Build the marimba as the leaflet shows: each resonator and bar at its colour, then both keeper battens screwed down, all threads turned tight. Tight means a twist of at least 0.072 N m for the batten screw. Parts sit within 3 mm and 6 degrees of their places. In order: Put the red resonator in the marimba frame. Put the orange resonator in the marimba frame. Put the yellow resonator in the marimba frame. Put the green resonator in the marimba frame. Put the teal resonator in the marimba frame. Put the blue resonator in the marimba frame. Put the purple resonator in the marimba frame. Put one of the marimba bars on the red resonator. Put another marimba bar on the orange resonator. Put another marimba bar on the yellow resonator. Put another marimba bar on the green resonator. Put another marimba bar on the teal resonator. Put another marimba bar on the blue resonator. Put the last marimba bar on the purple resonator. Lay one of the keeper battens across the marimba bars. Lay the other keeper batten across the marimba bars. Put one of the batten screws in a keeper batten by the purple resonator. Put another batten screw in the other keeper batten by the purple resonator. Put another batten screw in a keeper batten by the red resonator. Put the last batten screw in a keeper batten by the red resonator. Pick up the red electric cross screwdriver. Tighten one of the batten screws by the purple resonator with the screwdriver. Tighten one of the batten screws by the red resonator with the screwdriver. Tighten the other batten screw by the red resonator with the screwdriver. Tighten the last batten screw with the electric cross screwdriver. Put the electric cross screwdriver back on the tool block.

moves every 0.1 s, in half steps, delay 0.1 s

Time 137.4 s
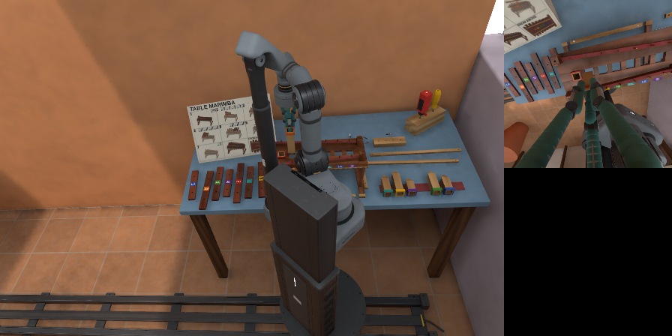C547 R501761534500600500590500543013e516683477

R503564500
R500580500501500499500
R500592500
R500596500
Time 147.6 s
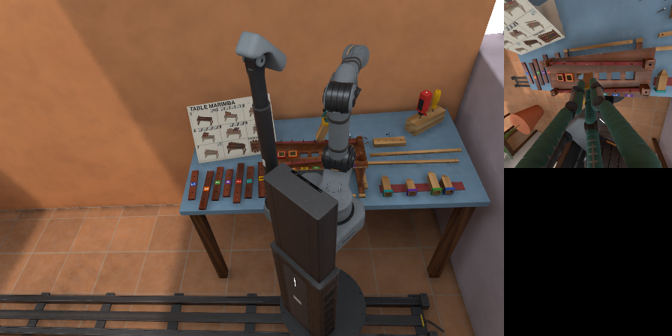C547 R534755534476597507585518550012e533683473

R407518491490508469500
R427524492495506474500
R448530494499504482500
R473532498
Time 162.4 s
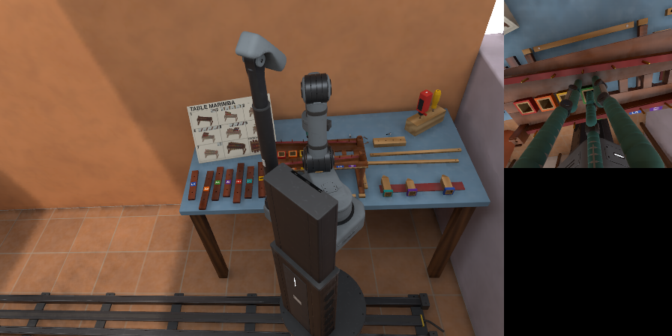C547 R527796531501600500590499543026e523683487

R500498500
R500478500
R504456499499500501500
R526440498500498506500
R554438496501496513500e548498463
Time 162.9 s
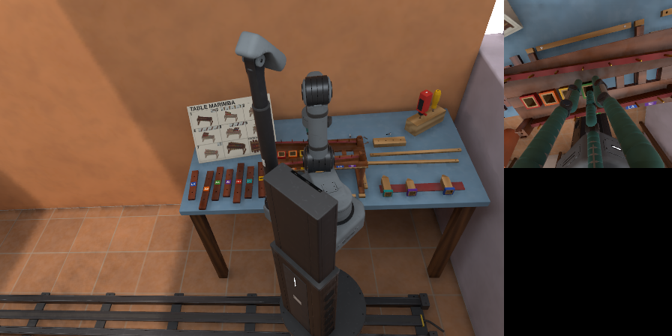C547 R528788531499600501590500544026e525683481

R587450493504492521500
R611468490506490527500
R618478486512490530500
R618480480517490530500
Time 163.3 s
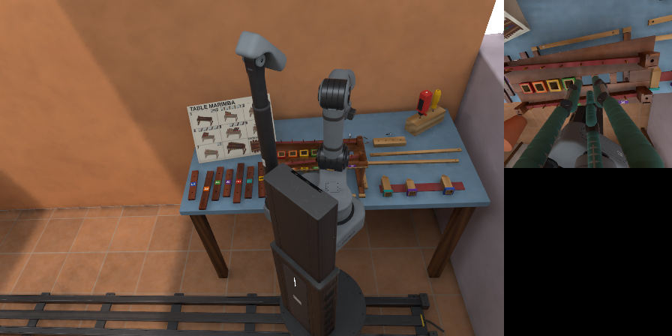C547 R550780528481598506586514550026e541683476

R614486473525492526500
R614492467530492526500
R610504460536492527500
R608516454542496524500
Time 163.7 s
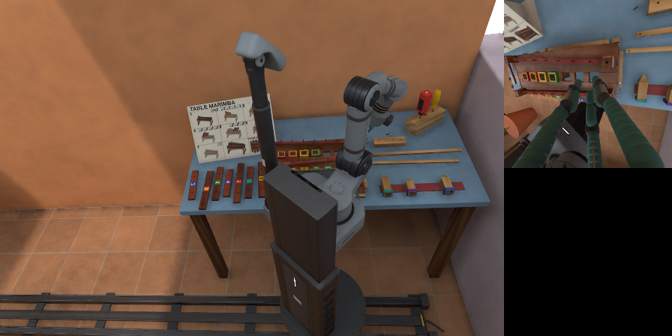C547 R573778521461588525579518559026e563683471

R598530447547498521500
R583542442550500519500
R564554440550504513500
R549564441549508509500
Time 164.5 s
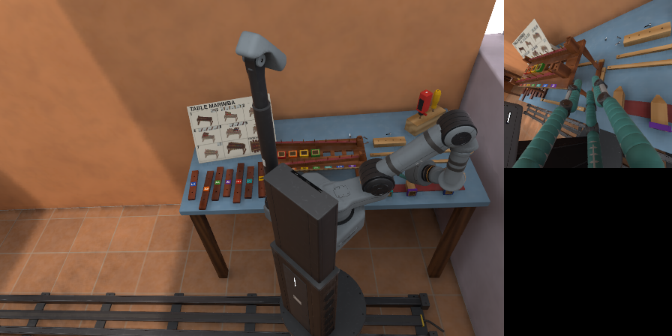C547 R597801496455542579583487554026e626711439

R507560446537522490500
R506560445536526488500
R505560444533530486500
R505560444530534483500
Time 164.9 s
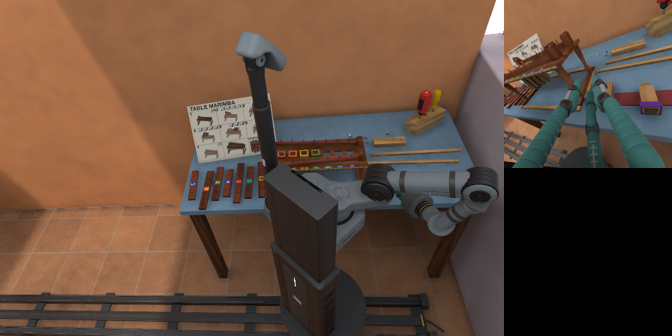C547 R599814484476520595590467530026e632743406

R502560449529538481500
R499556458525536480500
R499550482518530484500
R500542508509520489500
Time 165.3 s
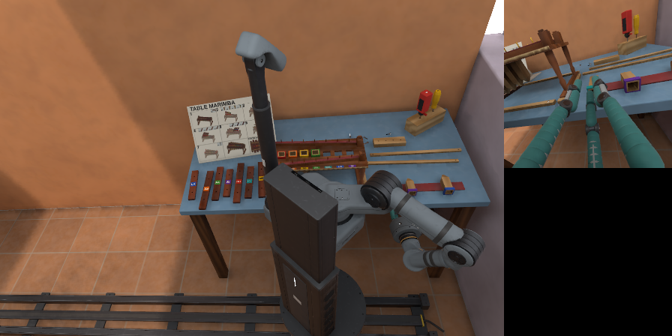C547 R599826475504501600587451497026e615774380

R502532526502510496500
R502520528
R502510517
hold
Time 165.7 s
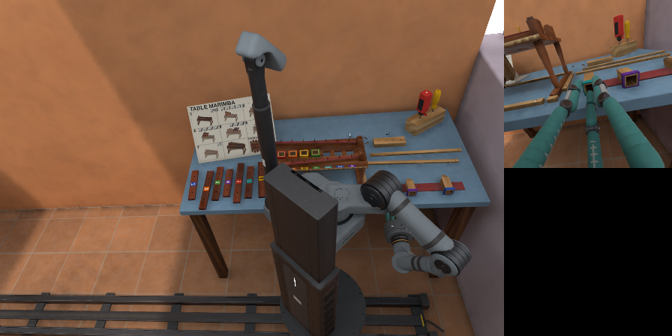C547 R599831480509499600586449492026e613781383

R500500500
hold
R500500500500500500500
hold
hold
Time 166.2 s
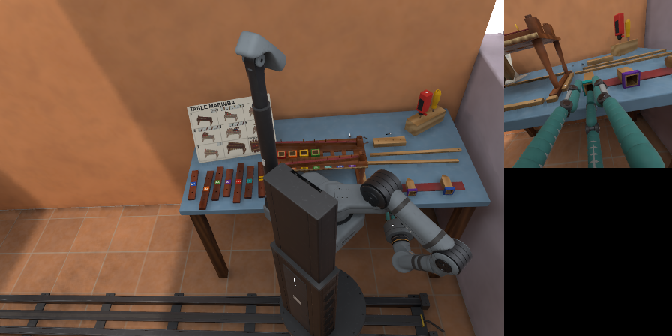C547 R599831480509500600586449493026e613781383

R500500511
R502502523
R502502528501500499500
R502500528
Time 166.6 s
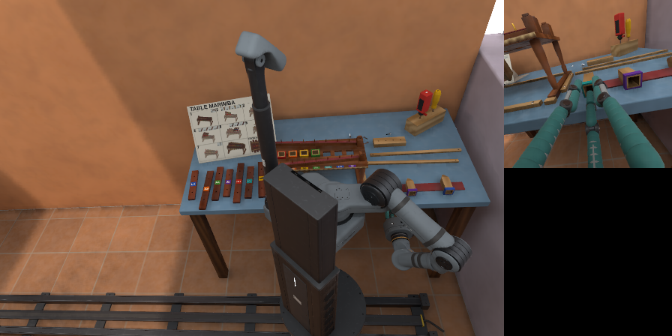C547 R599831484508499600586449493026e615782388

R502500523
R501500518
R500500511
hold
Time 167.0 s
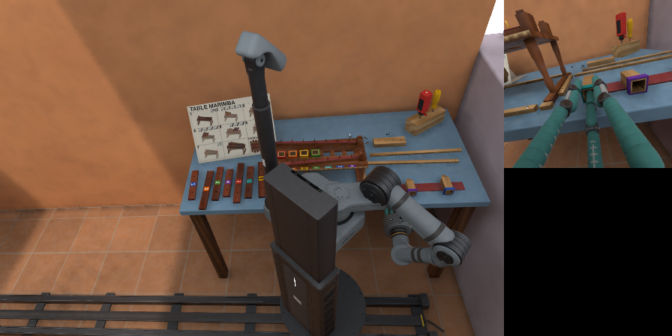C547 R600831488508499600586449492026e617783392

hold
hold
R501500499500500500474
hold
R500500500
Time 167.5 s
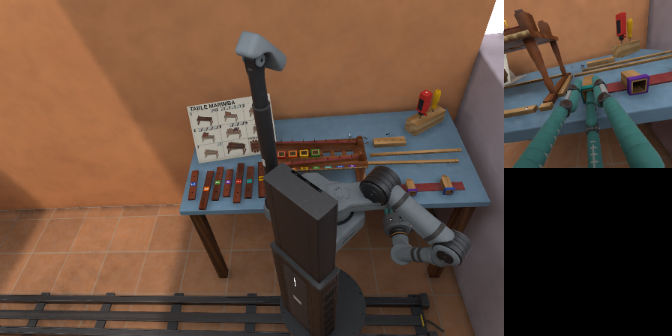C547 R600831488509499600586449492022e617783392

hold
hold
hold
hold
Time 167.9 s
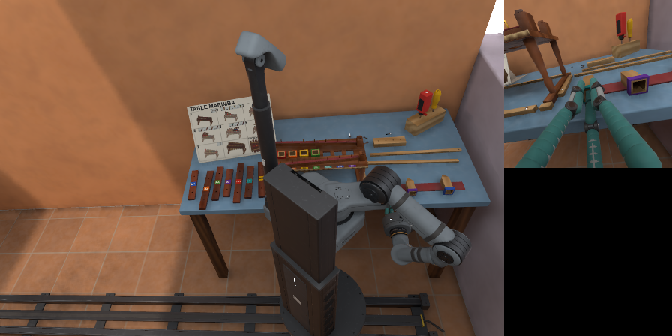C547 R600831488509499600586449492013e617783392

hold
hold
hold
R500488500
R500468500
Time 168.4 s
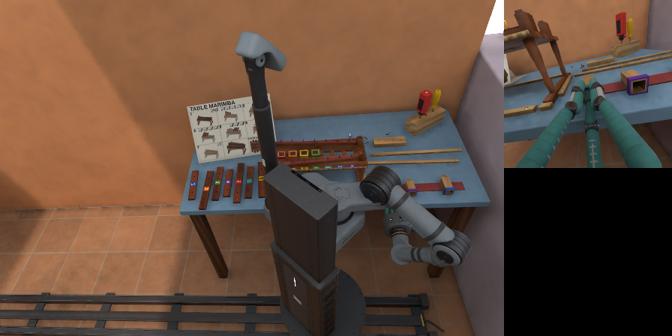C547 R600831488509499600586449492013e617782392

R503452506496490504500
R507444513487476509500
R510440526481466512500
R510436534480466513500
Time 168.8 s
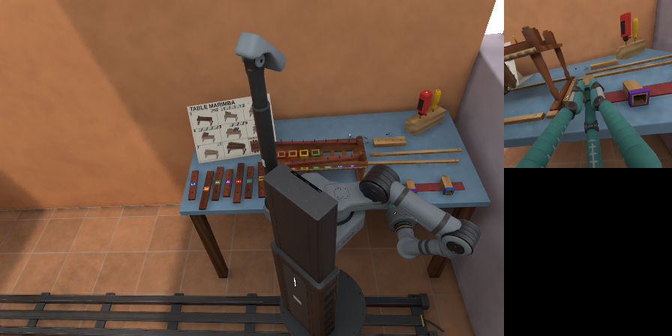C547 R601820490497507600588453506013e629759403

R510434540478470512500
R510432543477474511500
R507432546476476509500
R506434544474480508500
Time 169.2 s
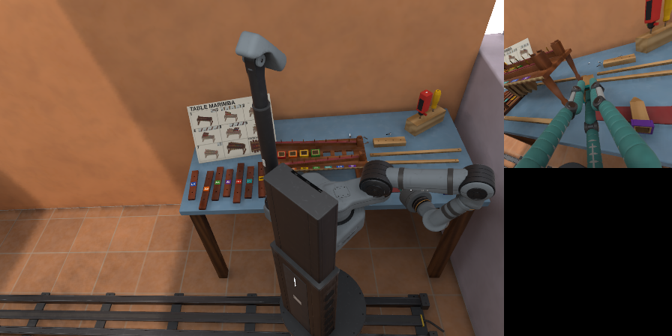C547 R603806498473524593587465534013e633726430

R504436543472482505500
R501434542469484502500
R500432544463488499500
R497430544461490496500
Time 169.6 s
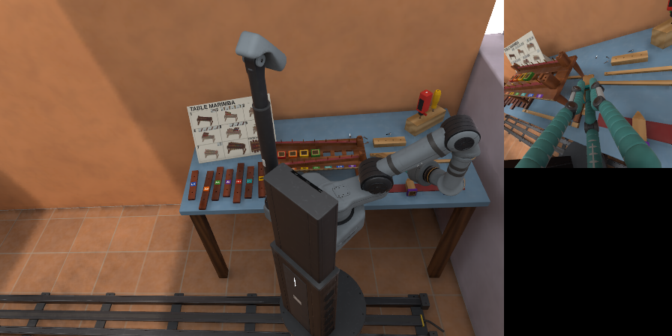C547 R604792507461545580582478552013e614699452

R491426544456492491500
R486422543455496487500
R474420543455500482500
R460418543454504477500
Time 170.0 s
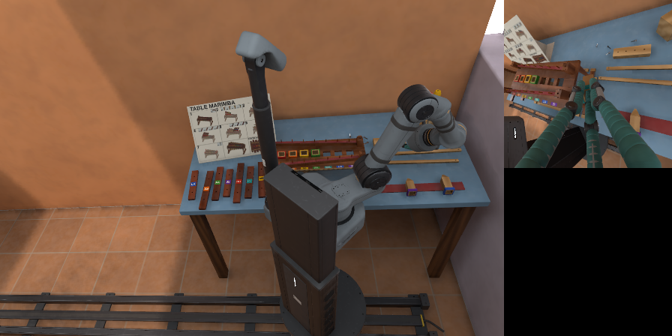C547 R602776516462572559579492561013e582685463

R439420540454510474500
R417430540457512474500
R396448535463514478500
R380470530465514483500
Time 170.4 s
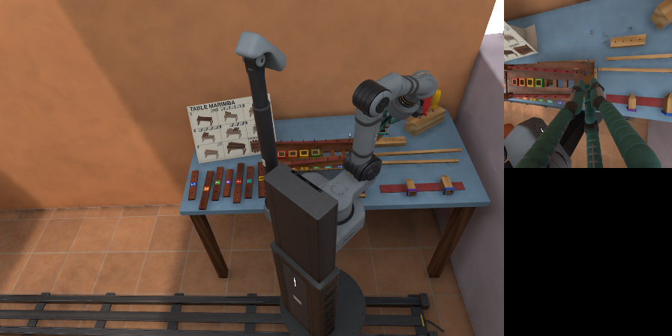C547 R587760525480592533582497557013e552683466

R373492523468512489500
R371508517471510492500
R372518510475510491500
R380522503478510488500
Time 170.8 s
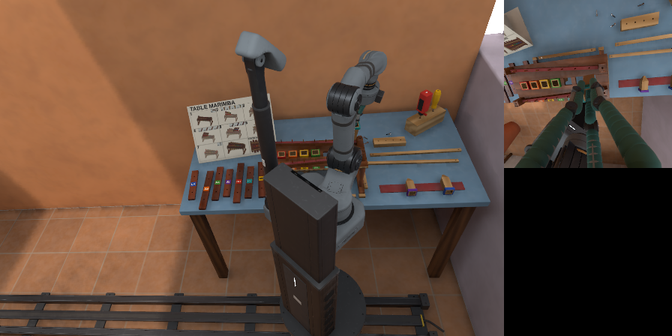C547 R560760530491599512587502549013e537683470

R397526498483508488500
R424532497490506490500
R455534496495504494500
R482534498
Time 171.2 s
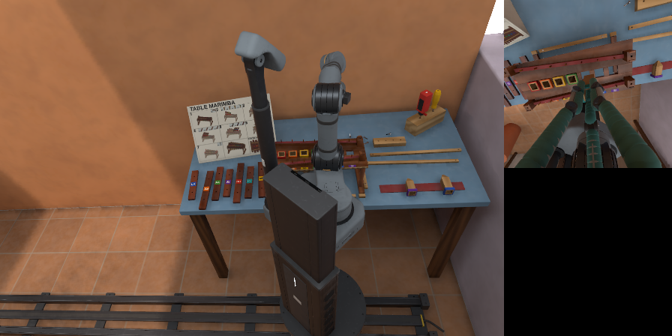C547 R540766530501600501590499544013e529683473

R497524500
R503510500
hold
R499500499
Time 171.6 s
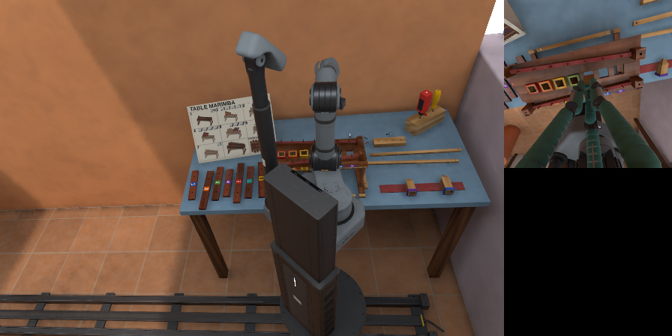C547 R539770530500600500590500543013e529683474

hold
hold
hold
R499518501
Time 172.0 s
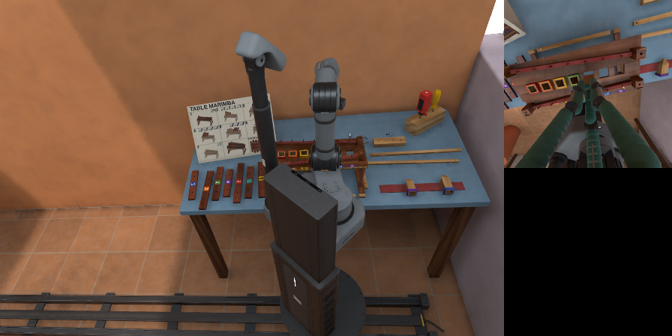C547 R539770530500600500590500543013e529683474

R497542500
R497568500
R499582501
R500580500
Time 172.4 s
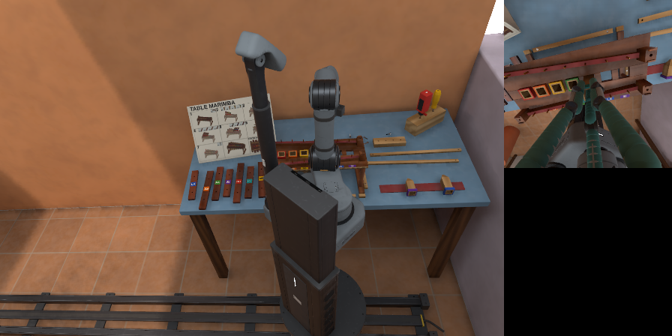C547 R539783530500600499590500543013e529683480

R500566500
R499548499503500500500
R499532499
R499516499
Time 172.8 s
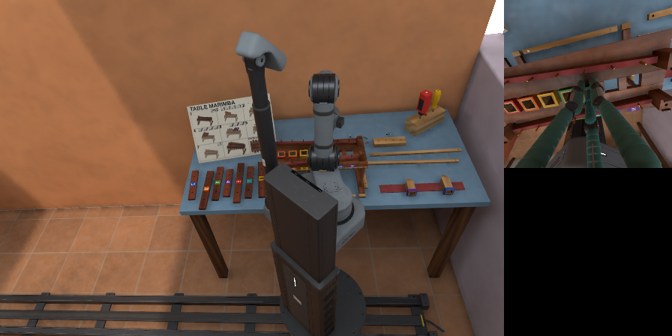C547 R539795530500600500590500544013e529683486

hold
hold
R497502500500500500513
hold
hold
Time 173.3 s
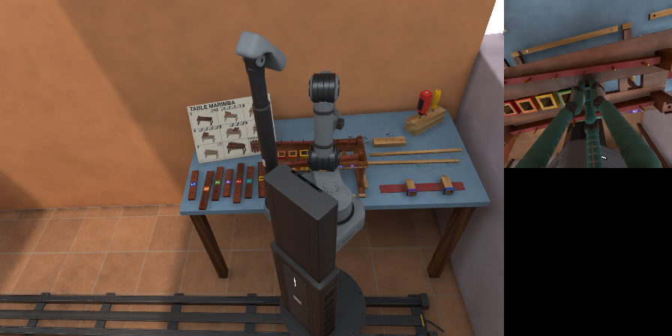C547 R539795530500600501590500543016e529683486

hold
R501496501
R501480501
R504458502
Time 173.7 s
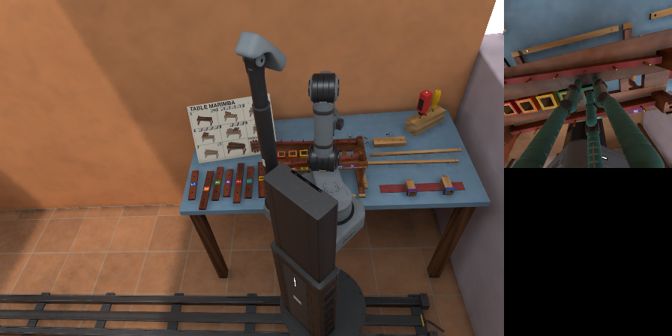C547 R539795530500600501590500543026e529683485

R523440498500498506500
R550436497498496510500
R588448494502494517500
R616468490505492523500
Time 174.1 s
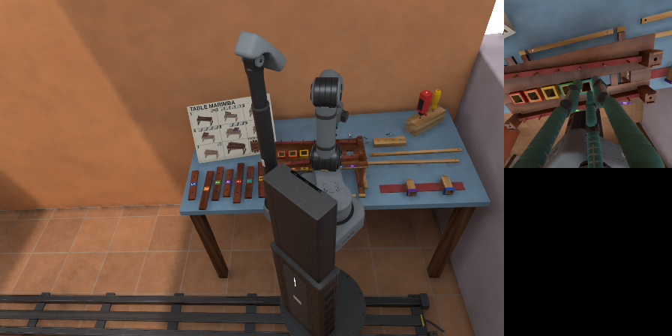C547 R546782530496600501589503545026e535683478

R629482483509490527500
R630494478515488527500
R627506472519490526500
R624516466523492525500
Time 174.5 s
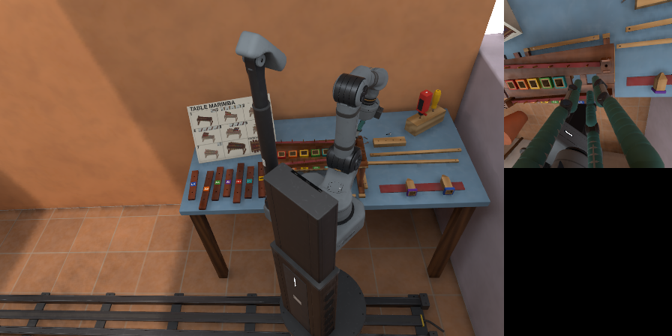C547 R573779525476597509583516553026e558683479

R620528462528494524500
R616538457532496522500
R612546456538498520500
R609552453542500516500
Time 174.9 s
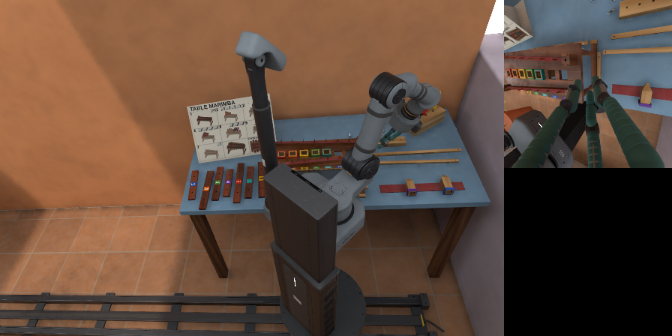C547 R598786516458586528578518560026e589689474

R605556448545504510500
R602558445546506506500
R598558441549510503500
R595558438551514499500
